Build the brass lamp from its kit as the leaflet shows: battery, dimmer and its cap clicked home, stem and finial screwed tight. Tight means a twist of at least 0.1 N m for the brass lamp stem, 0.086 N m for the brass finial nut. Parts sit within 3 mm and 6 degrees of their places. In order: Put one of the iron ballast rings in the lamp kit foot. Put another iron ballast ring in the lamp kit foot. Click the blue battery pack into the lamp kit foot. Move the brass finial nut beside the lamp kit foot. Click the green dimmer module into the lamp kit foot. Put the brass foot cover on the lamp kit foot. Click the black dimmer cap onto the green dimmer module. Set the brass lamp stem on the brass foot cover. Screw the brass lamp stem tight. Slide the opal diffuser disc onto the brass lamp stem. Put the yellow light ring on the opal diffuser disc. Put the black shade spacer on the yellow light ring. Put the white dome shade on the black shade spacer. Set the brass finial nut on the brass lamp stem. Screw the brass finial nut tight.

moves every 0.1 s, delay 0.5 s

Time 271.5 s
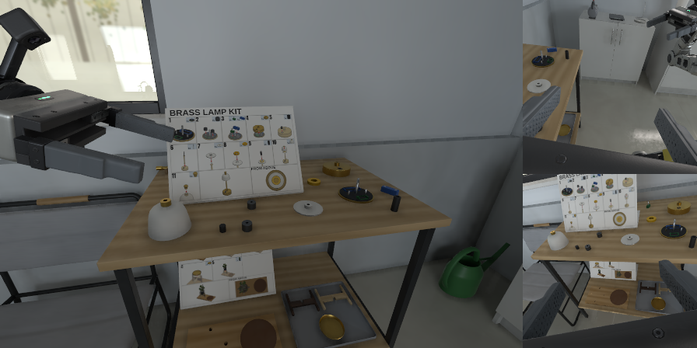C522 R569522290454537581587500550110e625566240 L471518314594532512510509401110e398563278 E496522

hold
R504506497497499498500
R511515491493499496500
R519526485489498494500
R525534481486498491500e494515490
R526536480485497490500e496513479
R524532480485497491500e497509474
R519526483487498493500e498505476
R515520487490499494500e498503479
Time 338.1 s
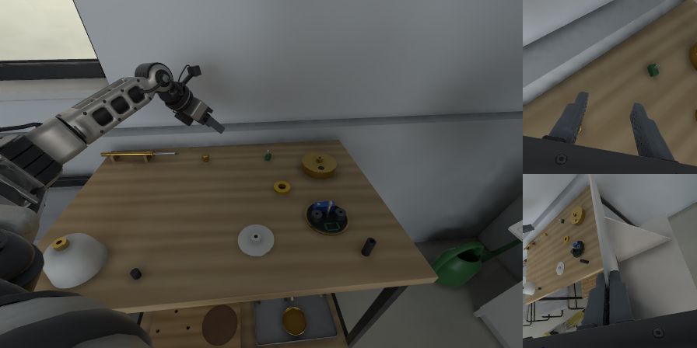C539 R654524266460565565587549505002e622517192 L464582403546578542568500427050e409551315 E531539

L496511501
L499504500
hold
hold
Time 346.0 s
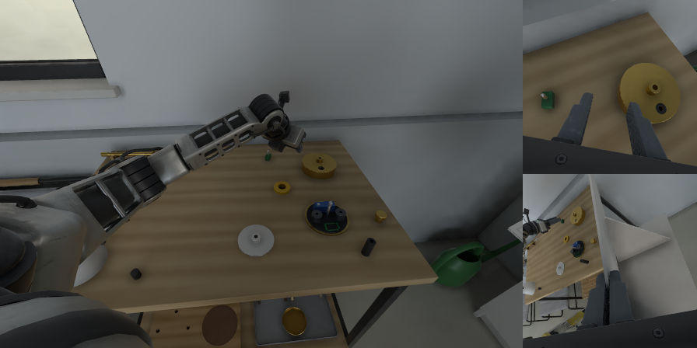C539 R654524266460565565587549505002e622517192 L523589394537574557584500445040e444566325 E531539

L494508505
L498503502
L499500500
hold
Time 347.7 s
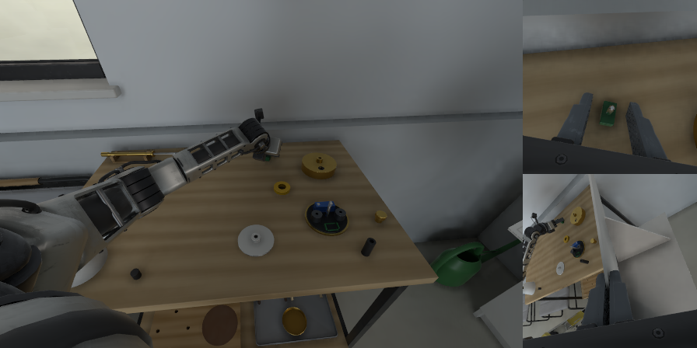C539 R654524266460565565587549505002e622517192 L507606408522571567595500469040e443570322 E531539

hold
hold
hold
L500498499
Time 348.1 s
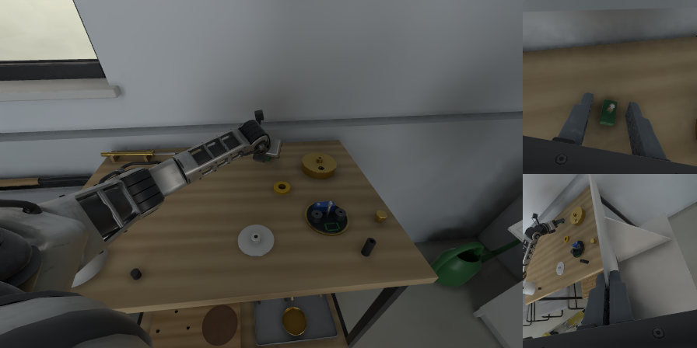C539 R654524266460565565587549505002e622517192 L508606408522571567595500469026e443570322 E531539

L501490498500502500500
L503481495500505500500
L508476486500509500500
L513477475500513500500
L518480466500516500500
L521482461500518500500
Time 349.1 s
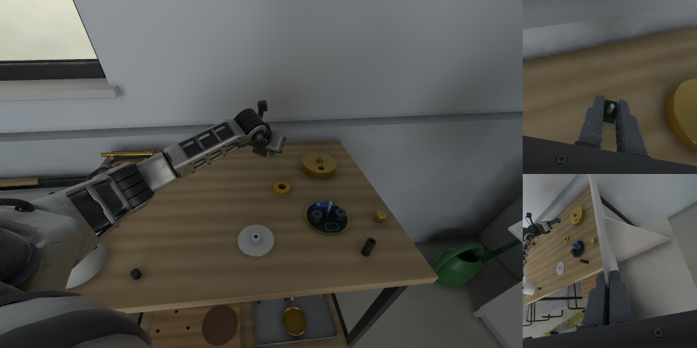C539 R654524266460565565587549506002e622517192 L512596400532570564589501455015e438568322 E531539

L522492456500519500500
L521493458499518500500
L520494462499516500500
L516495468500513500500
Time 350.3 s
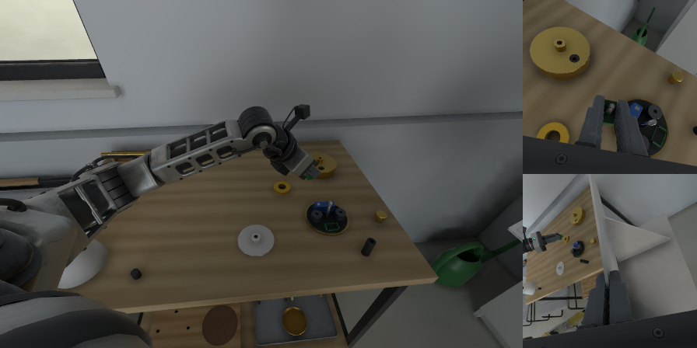C539 R654524266460565565587549505002e622517192 L534585357563571532545500411015e433567321 E531539

L521500455500518500500
L522504452500520499500
L519513459500518499500
L513521471500514500500
L507527485499509500500
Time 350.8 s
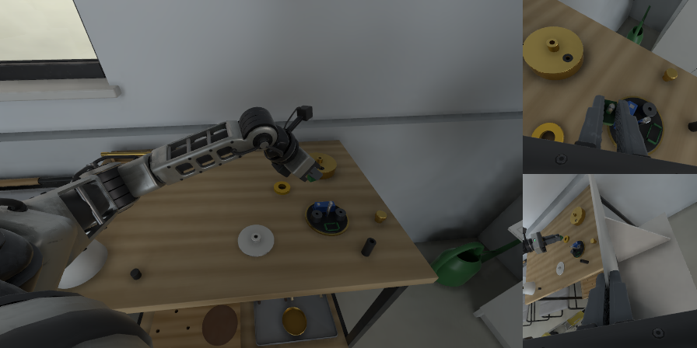C539 R654524266460565565587549505002e622517191 L536585353565571528540500408015e433567321 E531539

L502530495
L500527499
L500519500
L500510500
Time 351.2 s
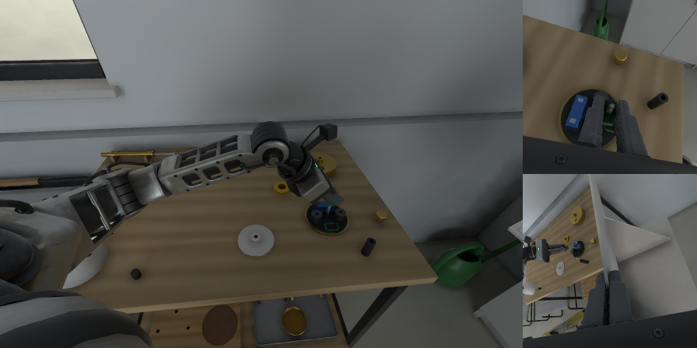C539 R654524266460565565587549505002e622517192 L544588335570570511515501401015e436569321 E531539

hold
hold
hold
L499500500
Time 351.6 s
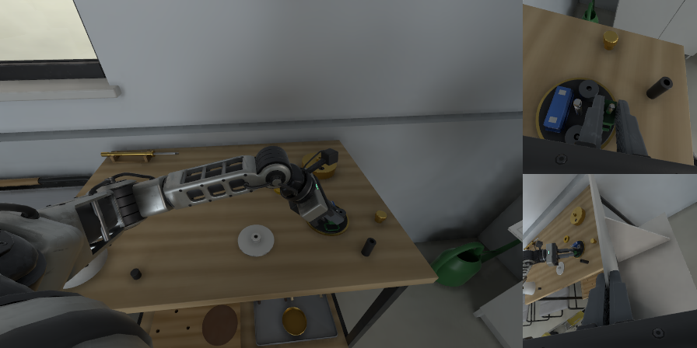C539 R654524266460565565587549505002e622517192 L545601333571571506509500400015e436574318 E531539

L499501500501500500500
L499503500
L500505500
L500506500
L500506500
L499506500
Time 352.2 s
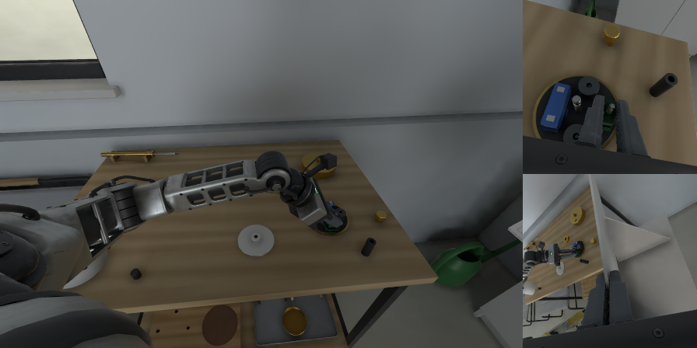C539 R654524266460565565587549505002e622517192 L545602332571571507510500400015e436575317 E531539

L499507500
L499511500
L499514500
hold
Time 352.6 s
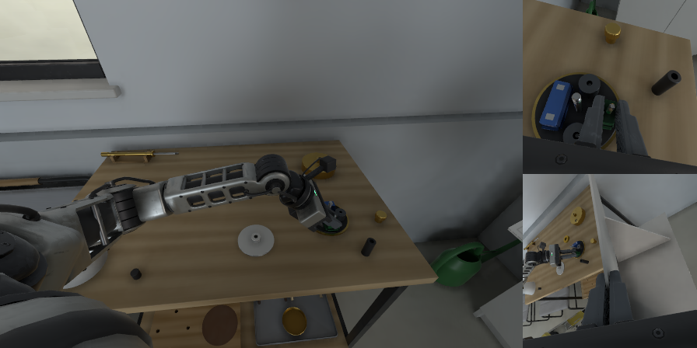C539 R654524266460565565587549505002e622517192 L545603332571570507509501400015e436575317 E531539

L500513500
L500508500499500503500
L500504500
L500503500
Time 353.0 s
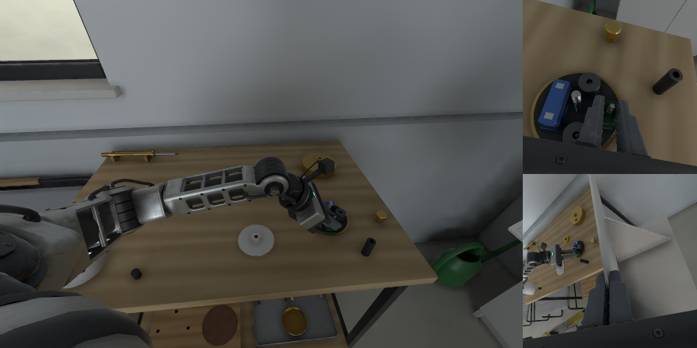C539 R654524266460565565587549506002e622517192 L545604333572569508509501400015e435576317 E531539

hold
L500502500
hold
L500500500500500500500
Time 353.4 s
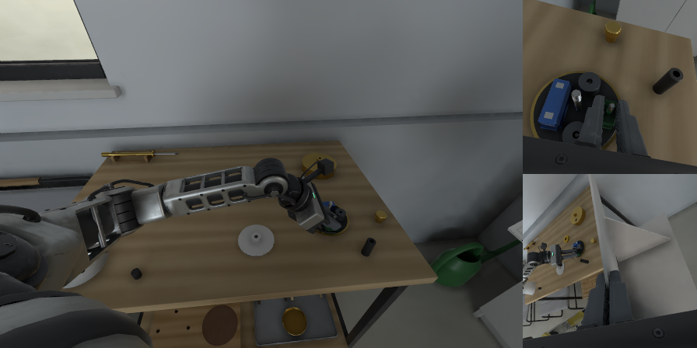C539 R654524266460565565587549505002e622517192 L545604333571570507509501400015e436576317 E531539

hold
hold
hold
L500500500500500500510
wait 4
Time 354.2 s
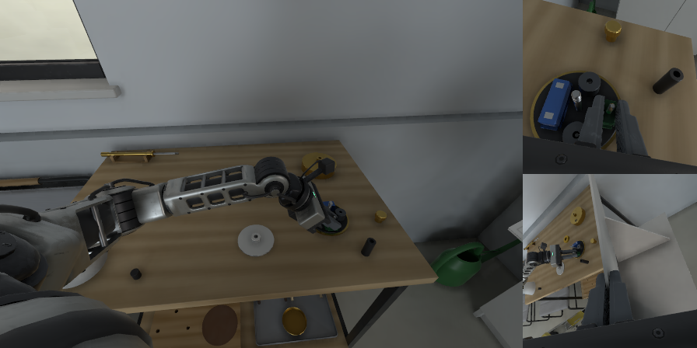C539 R654524266460565565587549505002e622517192 L545604333571570507509501400015e436576317 E531539

L500492500500500501500
L500481500
L500469501
L500462503500499500500
L501466514500497500500
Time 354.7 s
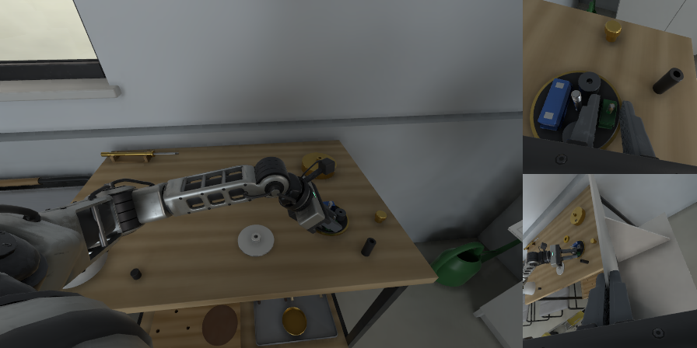C539 R654524266460565565587549505002e622517192 L545604333571570507509501400025e436576317 E531539

L502476526499496500519
L503486540499495500500
L504492548500494500500
L504496552500493500500
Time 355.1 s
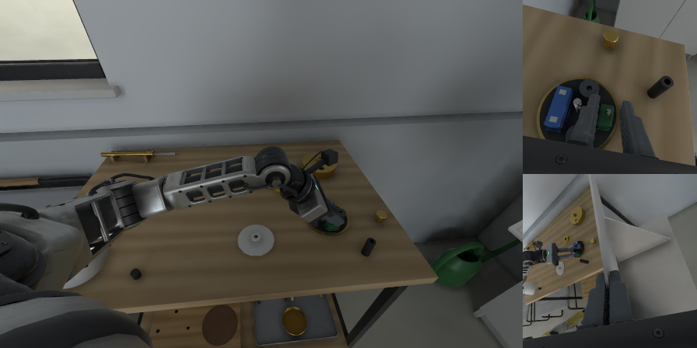C539 R654524266460565565587549505002e622517192 L545597333570571507509501400025e436573319 E531539

L504499553500493500500
L503502553500493500500
L503504552500493500500
L503506551501493501500
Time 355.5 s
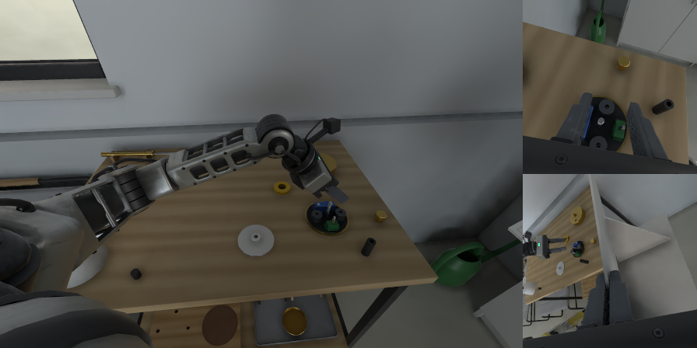C539 R654524266460565565587549505002e622517192 L546586343570571510515500401044e440568323 E531539

L503508549501493501500
L502510543501494500500
L502512536500495500500
L501514526500496500500
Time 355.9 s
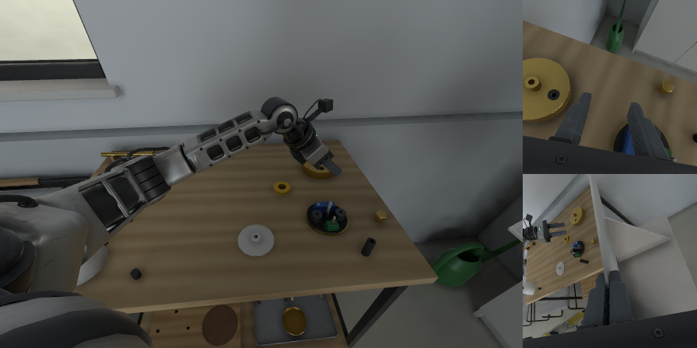C539 R654524266460565565587549505002e622517192 L548585365568571517524499403044e447565326 E531539

L501515516501496500500
L500511508
hold
hold
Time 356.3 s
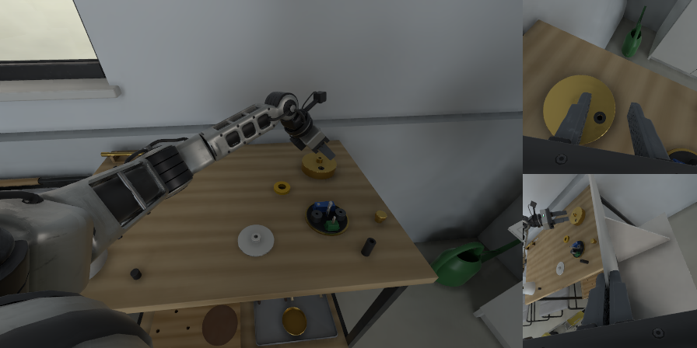C539 R654524266460565565587549505002e622517191 L549589385566571523533500406044e458561327 E531539

L499501500
hold
L499507500
L498513500
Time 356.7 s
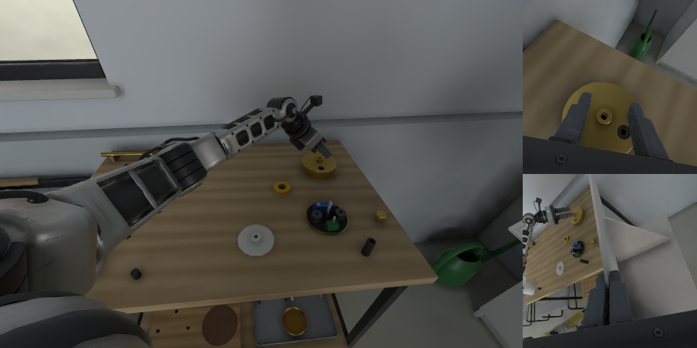C539 R654524266460565565587549505002e622517191 L550594393565571526537500407044e464560327 E531539

L498516500
L499514500
L500509499
hold
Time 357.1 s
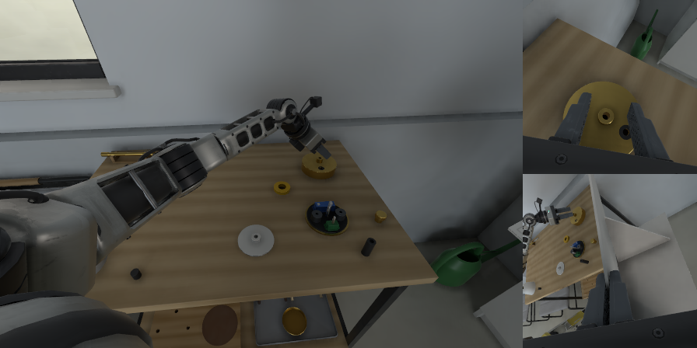C539 R654524266460565565587549505002e622517192 L549594393565571526538500407044e464561327 E531539

hold
L500499500500501500466
hold
hold
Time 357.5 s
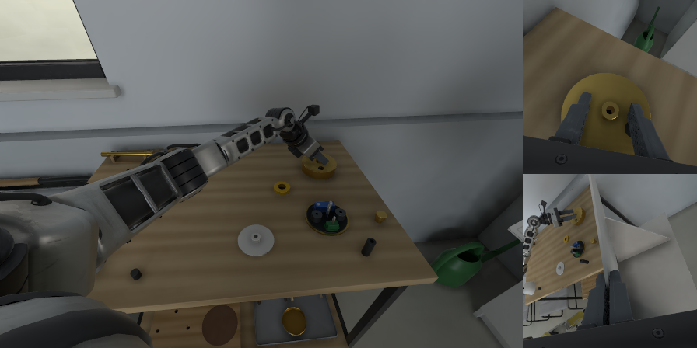C539 R654524266460565565587549505002e622517192 L549601393565571526538500407044e464563326 E531539

hold
hold
hold
hold
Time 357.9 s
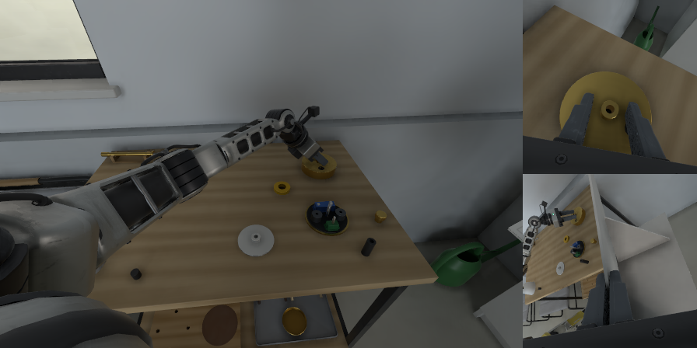C539 R654524266460565565587549505002e622517192 L549601393565571526537500407018e464563326 E531539

L500491500
L500479498500499500500
L499469489
L499467477500498500500
L499472465500498499500
L498479455500498499500
L498487449
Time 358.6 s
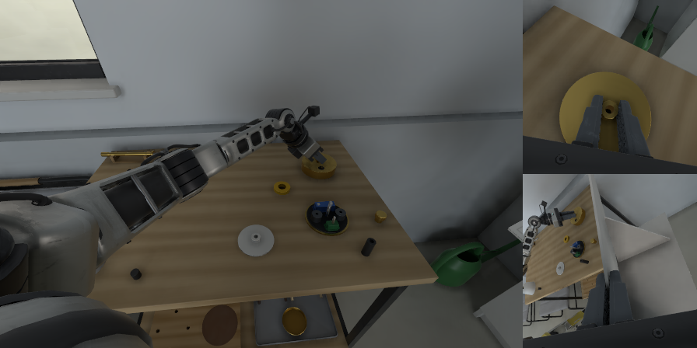C539 R654524266460565565587549505002e622517191 L549598393565571526537500407018e463562327 E531539

L499490447499498500500e482510494
L499494446
L498495446500498500500
L498498446500498500500
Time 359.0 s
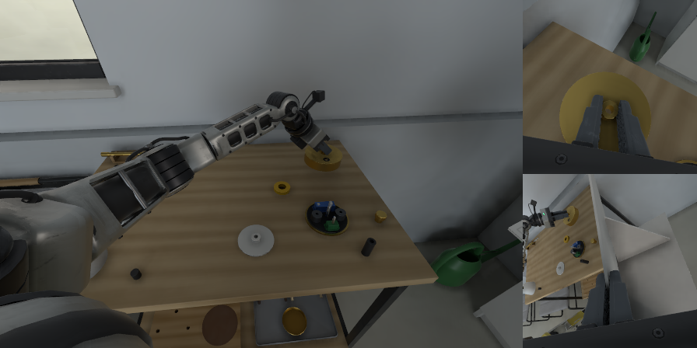C539 R654524266459565565587549506002e622517192 L549587385565571528540500408018e456561328 E531539

L498499446499498500500
L499501448499498500500
L499502451
L499502458500499500500
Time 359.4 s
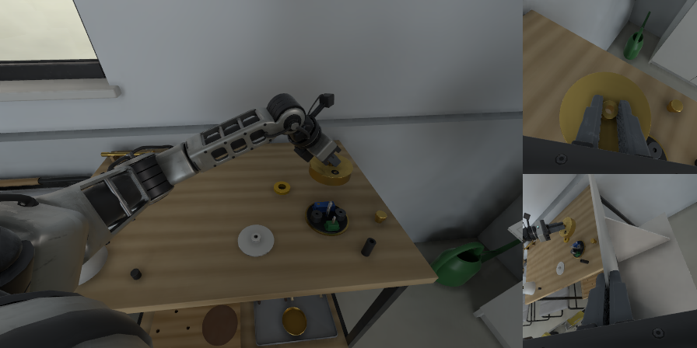C539 R654524266459565565587549506002e622517192 L548582363564571530542500409018e447565325 E531539

L499501465500499500500
L499501473500499501500
L499501480
L500500488500499500500
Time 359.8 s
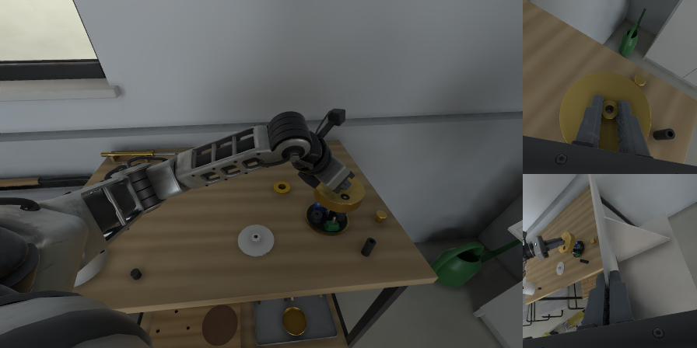C539 R654524266460565565587549505002e622517192 L547582340563571532545500411018e445569323 E531539

hold
hold
L500500500
L500500501
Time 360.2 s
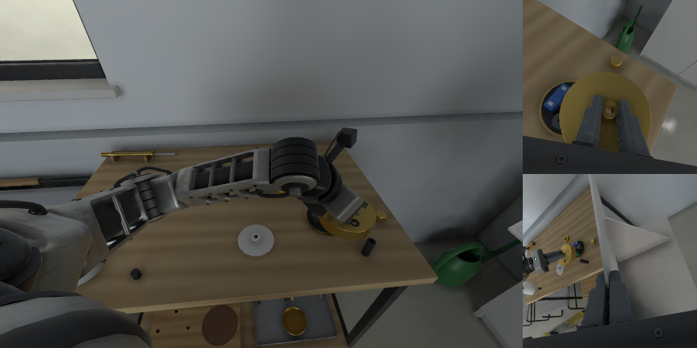C539 R654524266460565565587549505002e622517192 L546582325562571533547500412018e448573321 E531539

L498500512
L496500528
L494500539
L493501542
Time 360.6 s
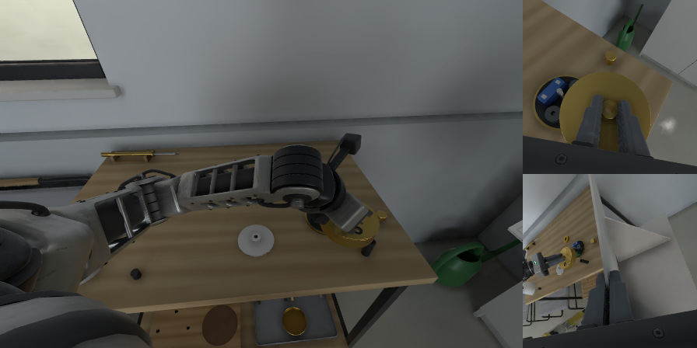C539 R654524266460565565587549505002e622517191 L546582322562571534548500412018e449573321 E531539

L494506533500500499500
L497514519
L499518507
L499517501
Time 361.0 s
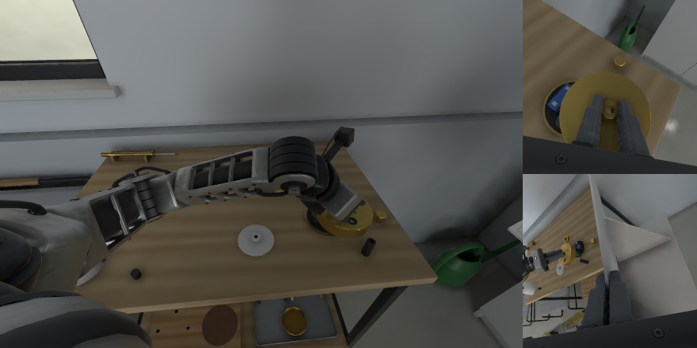C539 R654524266460565565587549505002e622517191 L545583332562571533547500412018e445571322 E531539

L499511499
hold
L500500500
L500500500
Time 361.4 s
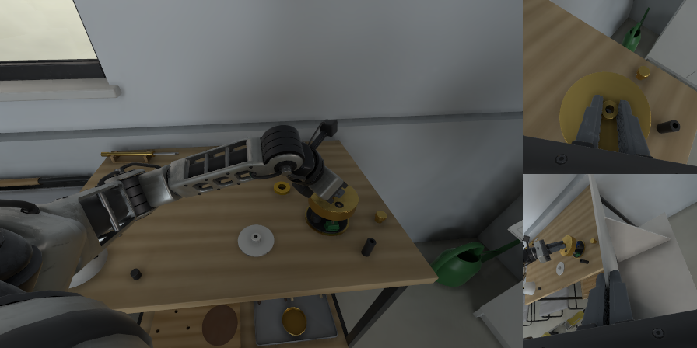C539 R654524266460565565587549505002e622517191 L544587341562571533547500412018e441571321 E531539

hold
hold
L501501500
L501503500
L500504500
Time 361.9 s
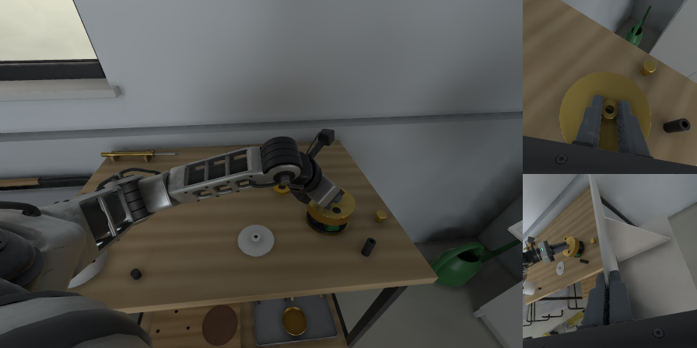C539 R654524266460565565587549505002e622517191 L544591341562571533547500412018e440572320 E531539

L499504500
L499505500
L500505500
L500505500
L500505500
L499505500
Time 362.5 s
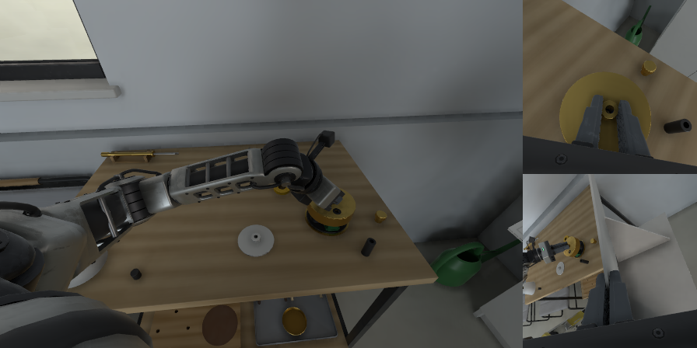C539 R654524266460565565587549505002e622517191 L544592341563571533547500412018e440573320 E531539

L499505500
L500505500
L500505500
L500504500
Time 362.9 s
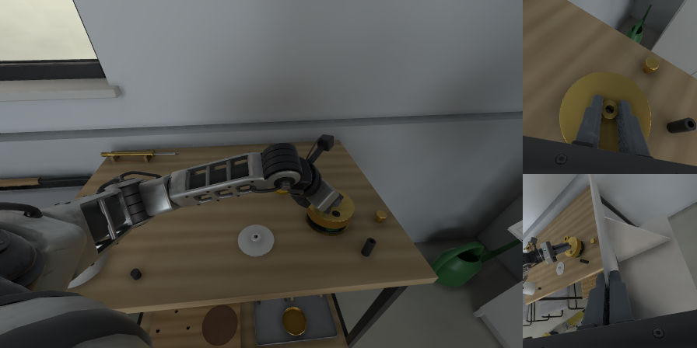C539 R654524266460565565587549505002e622517191 L544594341562571533547500412018e440574319 E531539

L500504500
L500505500
L500505499
L499505499
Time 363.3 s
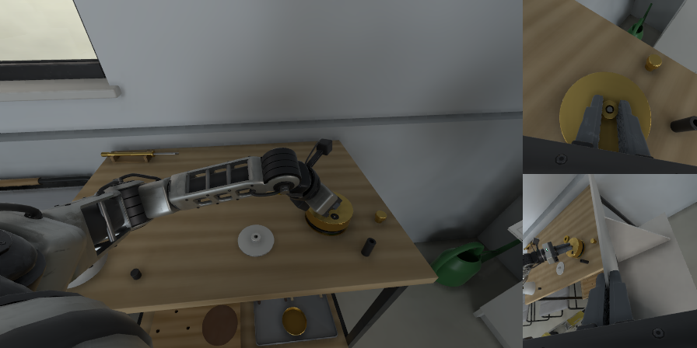C539 R654524266460565565587549505002e622517191 L544596342562571533547500412018e440574319 E531539

hold
hold
L500501501500500501510
hold
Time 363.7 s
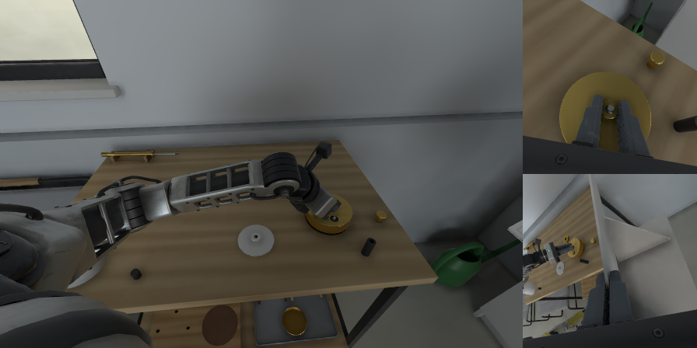C539 R654524266460565565587549505002e622517191 L544598342562571533547500412018e439575318 E531539

L500501500500500500500
hold
L500499500
L499490500
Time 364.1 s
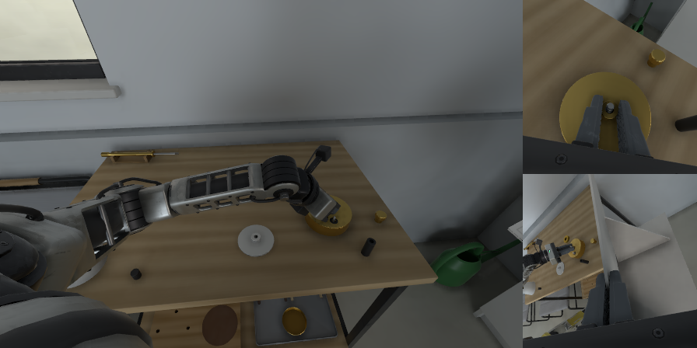C539 R654524266460565565587549505002e622517192 L544599341562571533547500412018e439576318 E531539

L499479501
L493473503499500502500
L484474506499501504500
L470479511498502507500
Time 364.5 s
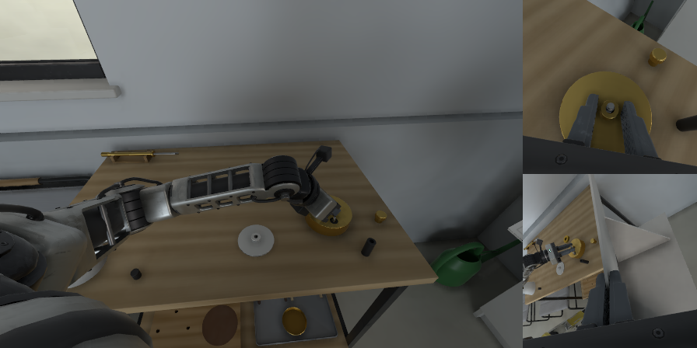C539 R654524266460565565587549505002e622517192 L544600341562571533547500412028e439576318 E531539

L457485515498502510510
L450490518498502512500
L449493519498503512500
L448495520497503511500
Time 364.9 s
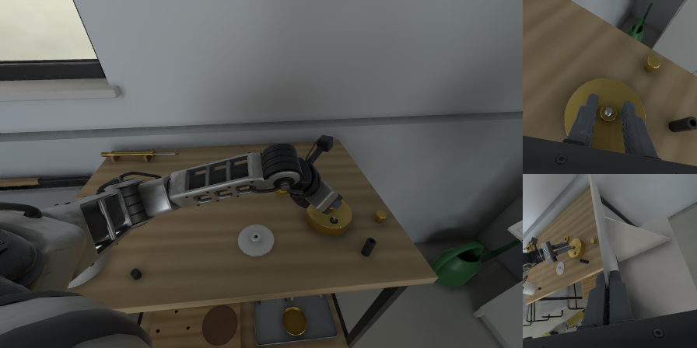C539 R654524266460565565587549505002e622517192 L542591342561572533547500412028e438571321 E531539

L447496520498502512500
L447496520498502512500
L448497519498502512500
L447498520499502512500
